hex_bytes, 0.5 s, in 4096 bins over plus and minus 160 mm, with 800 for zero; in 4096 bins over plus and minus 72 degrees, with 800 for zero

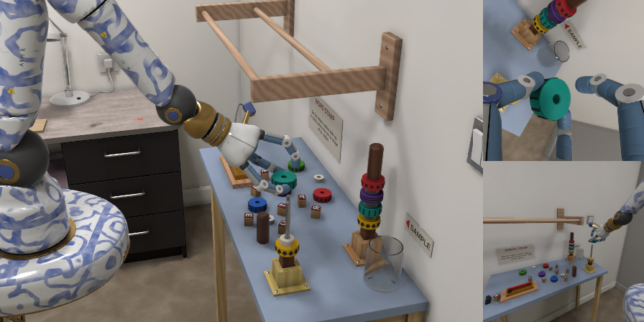R 79 533 974, 81 59 5, 34 -40 -85, 45, tips 0 -33 146, 20 12 144, -30 18 147. Base. Camera 799, -1 46 89, 100 1 0

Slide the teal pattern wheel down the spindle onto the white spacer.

7B77E88687FB7F67F7CA8800800800800800800800800800800800800
